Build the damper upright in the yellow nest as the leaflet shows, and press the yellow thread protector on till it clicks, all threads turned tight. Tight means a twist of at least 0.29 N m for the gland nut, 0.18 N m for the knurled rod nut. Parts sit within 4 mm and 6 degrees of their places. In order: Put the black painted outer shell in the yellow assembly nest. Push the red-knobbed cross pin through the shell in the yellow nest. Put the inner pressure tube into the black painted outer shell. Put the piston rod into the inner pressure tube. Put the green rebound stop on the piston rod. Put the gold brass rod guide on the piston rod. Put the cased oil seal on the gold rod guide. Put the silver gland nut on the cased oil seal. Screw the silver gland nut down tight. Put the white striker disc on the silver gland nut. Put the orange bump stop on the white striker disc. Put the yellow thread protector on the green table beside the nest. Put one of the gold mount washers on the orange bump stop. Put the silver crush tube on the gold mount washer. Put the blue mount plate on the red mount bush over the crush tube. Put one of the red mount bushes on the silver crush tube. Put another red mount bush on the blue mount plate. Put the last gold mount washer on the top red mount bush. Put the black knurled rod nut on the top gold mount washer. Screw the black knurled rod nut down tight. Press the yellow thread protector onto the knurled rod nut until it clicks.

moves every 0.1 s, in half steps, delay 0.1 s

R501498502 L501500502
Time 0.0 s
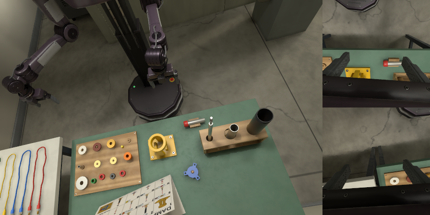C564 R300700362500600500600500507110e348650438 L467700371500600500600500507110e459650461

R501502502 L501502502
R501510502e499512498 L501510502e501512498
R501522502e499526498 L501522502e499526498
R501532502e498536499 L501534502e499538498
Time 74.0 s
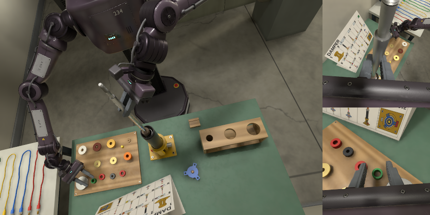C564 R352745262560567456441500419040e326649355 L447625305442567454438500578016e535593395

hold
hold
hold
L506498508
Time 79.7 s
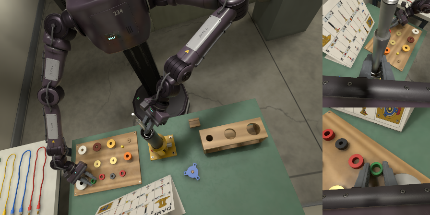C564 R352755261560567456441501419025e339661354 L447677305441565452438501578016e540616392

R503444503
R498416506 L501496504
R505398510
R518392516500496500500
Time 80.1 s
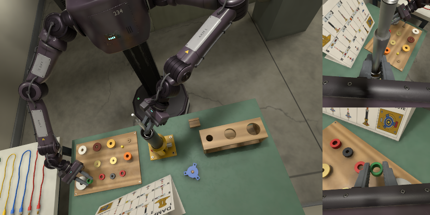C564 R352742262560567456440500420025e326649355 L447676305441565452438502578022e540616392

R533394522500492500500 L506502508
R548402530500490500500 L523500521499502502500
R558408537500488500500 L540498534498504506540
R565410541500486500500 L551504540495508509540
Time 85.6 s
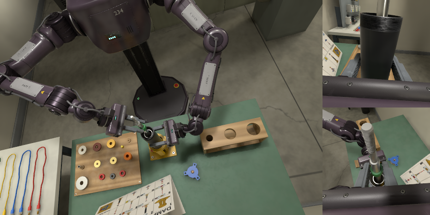C564 R450667306574567492489500401025e331613345 L445704305402510485485500599060e526651386

R499566502
R499546502
R499528502500500500540
hold
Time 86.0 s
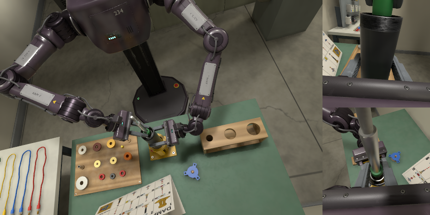C564 R450680305574567492489500401025e332619344 L445704305402510485485500599060e526651386

R499502504
hold
hold
hold
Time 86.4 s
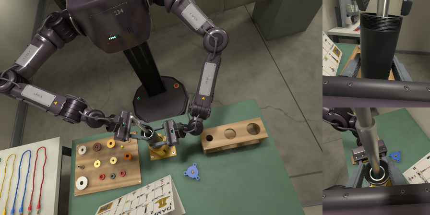C564 R450681305574567492489500401055e332620344 L445704305402510485485500599060e526651386

hold
hold
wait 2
R474494505
R446492507
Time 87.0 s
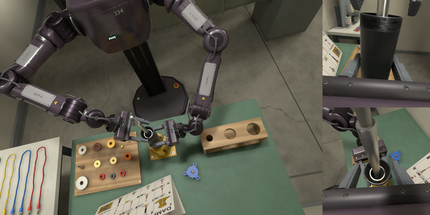C564 R450681306574567492489500401065e332620344 L445704305402510485485500599060e526651386

R421498509
R407510513
R407532513500502500500
R416554511e456510544
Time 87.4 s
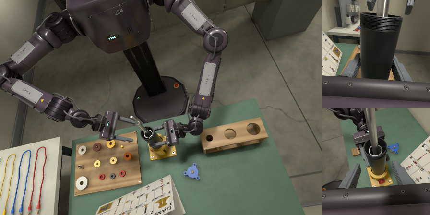C564 R432682307574567491488500401065e320620353 L445704305402510485485501599060e526651386

R424568510500502500500
R429572509500504500500
R429574509
R429574509500504500500
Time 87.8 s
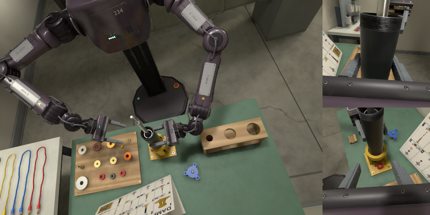C564 R415697309574567490486500401065e311623363 L445704305402510485485500599060e526651386

R427574508
R429572509500504500500
R429574509
R431574509500504500500
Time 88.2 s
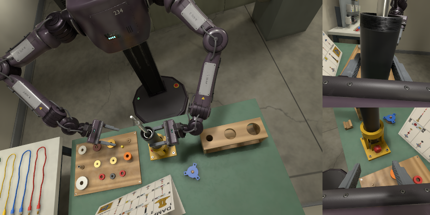C564 R400714311574566488483500401065e306626370 L445704305402510485485500599060e526651386

R431574509
R431574509500504500500
R435576509
R441574508499502502500
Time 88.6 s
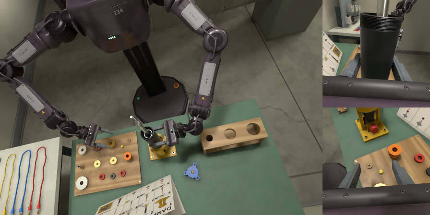C564 R384731313573566486481501402065e306630372 L445704305402510485485500599060e526651386

R456560508e513518483
R469542506e513514483
R485518500
R497506503
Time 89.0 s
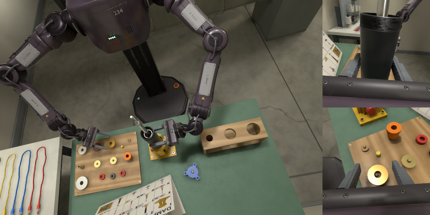C564 R375743314573567486481500402065e308633369 L445704305402510485485500599060e526651386

hold
hold
R499518502
R500538500
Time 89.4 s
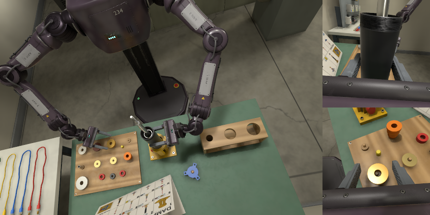C564 R375743314573567486481500402065e308634369 L445704305402510485485500599060e526651386

R501538502
R501526502
R501512502
hold
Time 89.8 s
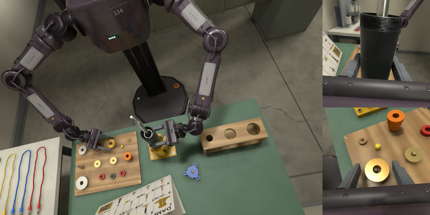C564 R375751314573567486481500402065e311638366 L445704305402510485485500599060e526651386

hold
R499498502500500500460
R499498502500500500460
R499498502500500500460
hold
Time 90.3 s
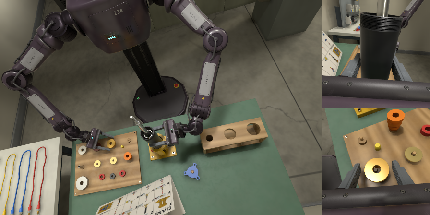C564 R375751314573567486480500402065e311639366 L445704305402510485485500599060e526651386

hold
R501498502500500500460
R501496502498500499490
R501488502498500499490
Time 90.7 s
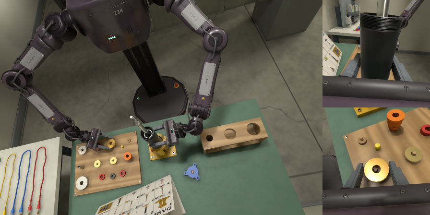C564 R375751314573567486480500402052e311639366 L445704305402510485485500599060e526651386

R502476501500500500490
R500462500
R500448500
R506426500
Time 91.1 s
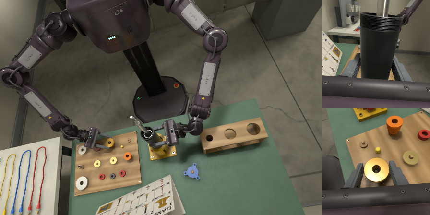C564 R375746314573567486480500402052e309636368 L445704305402510485485500599060e526651386

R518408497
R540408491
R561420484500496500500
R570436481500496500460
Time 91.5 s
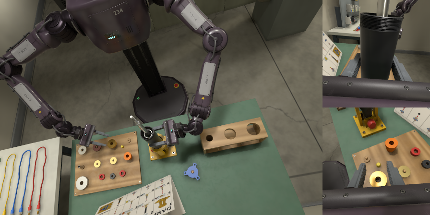C564 R381727312573567485481500402042e304628374 L445704305402510485485501599060e526651386

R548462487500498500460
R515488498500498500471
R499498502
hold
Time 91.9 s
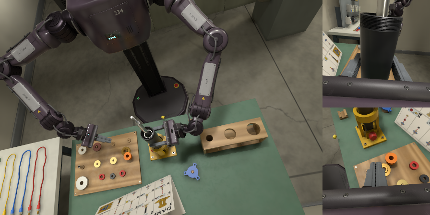C564 R389721309573567487483500402000e305627372 L445704305402510485485500599060e526651386

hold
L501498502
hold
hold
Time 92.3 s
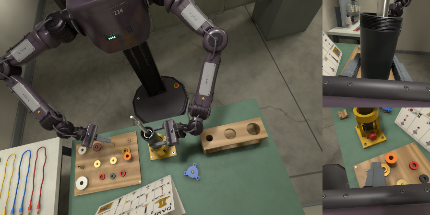C564 R389721309573567487483500402000e305627372 L445704305402510485485500599060e526651386

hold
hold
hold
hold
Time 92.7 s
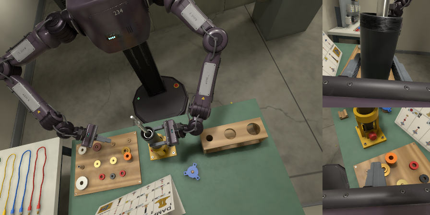C564 R389721309573567487483500402000e305627372 L445704305402510485485500599060e526651386

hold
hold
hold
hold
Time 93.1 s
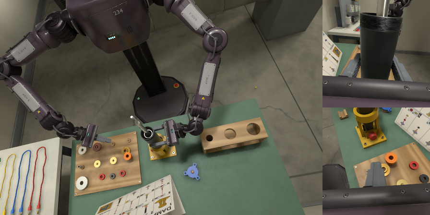C564 R389721309573567487483500402000e305627372 L445704305402510485485500599060e526651386

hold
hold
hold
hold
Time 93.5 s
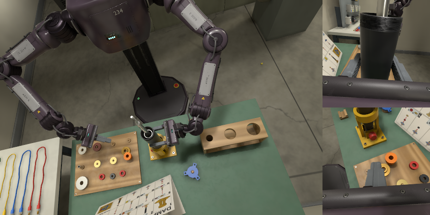C564 R389721309573567487483500402000e305627372 L445704305402510485485500599060e526651386

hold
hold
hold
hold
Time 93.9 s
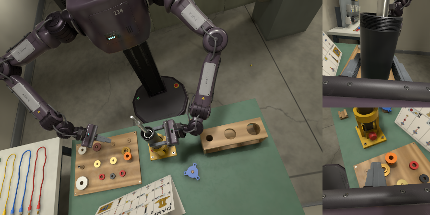C564 R389721309573567487483500402000e305627372 L445704305402510485485500599060e526651386

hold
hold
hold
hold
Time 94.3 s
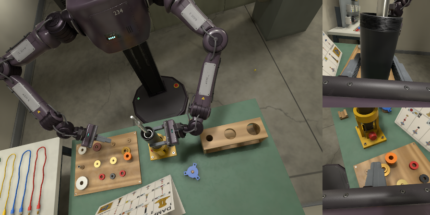C564 R389721309573567487483500402000e305627372 L445704305402510485485500599060e526651386

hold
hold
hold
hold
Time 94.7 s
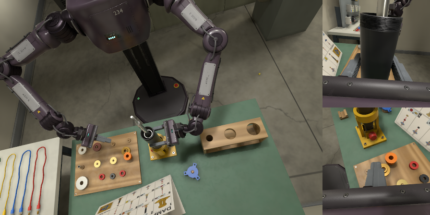C564 R389721309573567487483500402000e305627372 L445704305402510485485500599060e526651386

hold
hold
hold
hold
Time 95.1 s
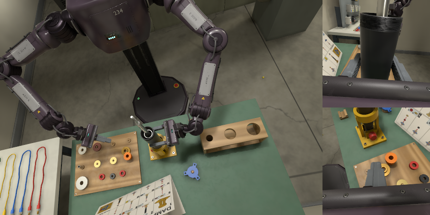C564 R389721309573567487483500402000e305627372 L445704305402510485485500599060e526651386

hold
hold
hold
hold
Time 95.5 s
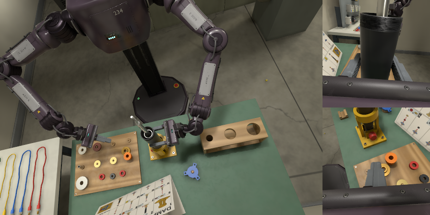C564 R389721309573567487483500402000e305627372 L445704305402510485485500599060e526651386

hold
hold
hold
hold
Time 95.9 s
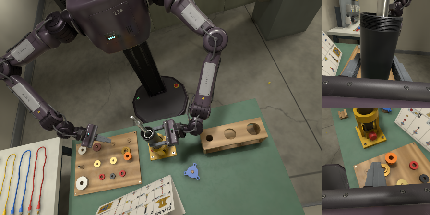C564 R389721309573567487483500402000e305627372 L445704305402510485485500599060e526651386

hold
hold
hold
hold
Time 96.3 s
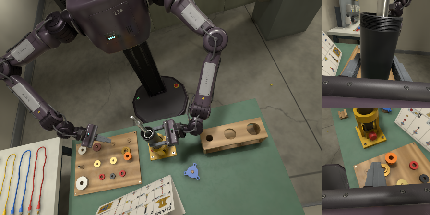C564 R389721309573567487483500402000e305627372 L445704305402510485485500599060e526651386

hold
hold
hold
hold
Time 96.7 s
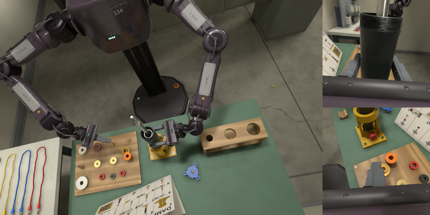C564 R389721309573567487483500402000e305627372 L445704305402510485485500599060e526651386

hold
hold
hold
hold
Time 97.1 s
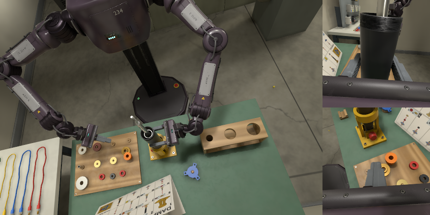C564 R389721309573567487483500402000e305627372 L445704305402510485485500599060e526651386

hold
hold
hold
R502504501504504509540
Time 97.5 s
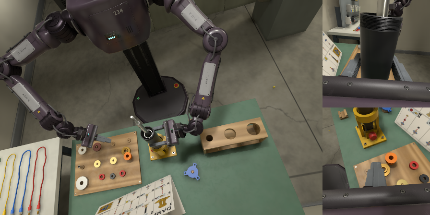C564 R389721309573567487483500402000e305627372 L445704305402510485485500599060e526651386

R504510499507508519540
R507514498509510526540
R505518497512512530540
R505518495513512533540
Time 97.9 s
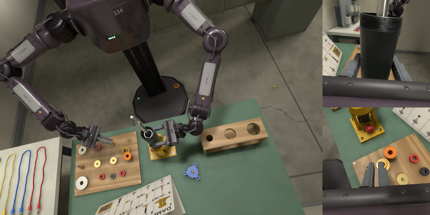C564 R389724308562578487476503403014e307627369 L445704305402510485485500599060e526651386

R505516495513512535540
R505518497513512535529
R505518497512514532500
R504518499513514533500
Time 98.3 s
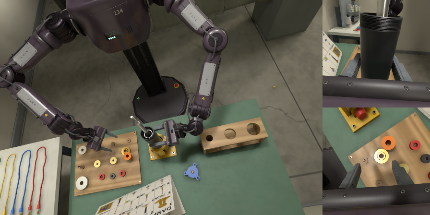C564 R390728307539592492466506406065e314627359 L445704305402510485485500599060e526651386

R502516499513512535500
R502516499513512535500
R502516499513514533500
R502516499513514533500
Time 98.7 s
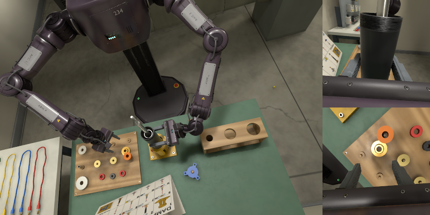C564 R391732306514599499455505411065e327628348 L445704305402510485485500599060e526651386

R502516501513512535500
R501514502513512535500
R502518501513512533500
R507540498515514529500e624524475
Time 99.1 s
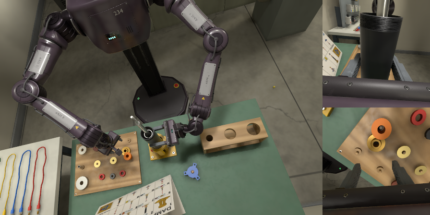C564 R391736305489599509446502416065e345630339 L445704305402510485485500599060e526651386

R514562496515514527500e652536485
R514560494512512522500e647548502
R512546495510508515500e623558521
R505526497504504507500
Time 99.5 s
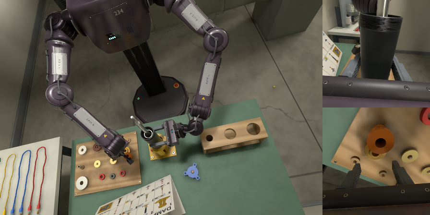C564 R394748304472594522437500422065e373637336 L445704305402510485485500599060e526651386

R502508501499502502500
hold
hold
hold
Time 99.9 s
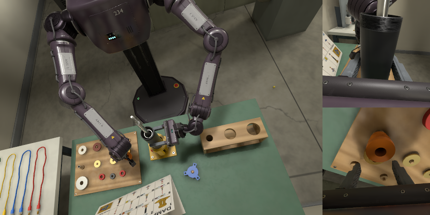C564 R394751303471593524436500423065e382642338 L445704305402510485485501599060e526651386

hold
hold
R496498505
hold
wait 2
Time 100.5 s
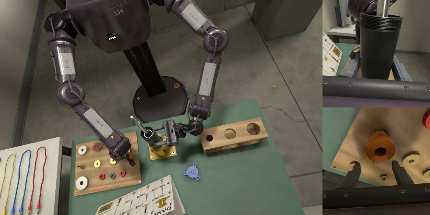C564 R394751303471593523436500423065e381642338 L445704305402510485485500599060e526651386

R496514505
R496528505
R498528506
R499520504500500500500
